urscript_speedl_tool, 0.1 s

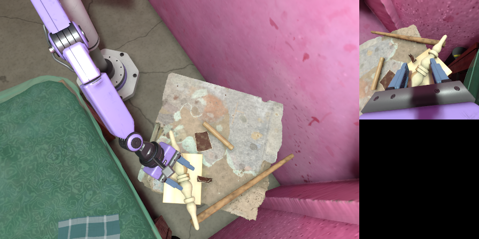R 19 848 52, 62 70 -36, -52 3 -85, 56. Camera 1639, 1 97 26, 100 -1 0

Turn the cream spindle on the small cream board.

speedl(in_tool([-0.007, -0.016, -0.018, -0.47, -0.10, 0.46]), a=5)
rq_move(103)
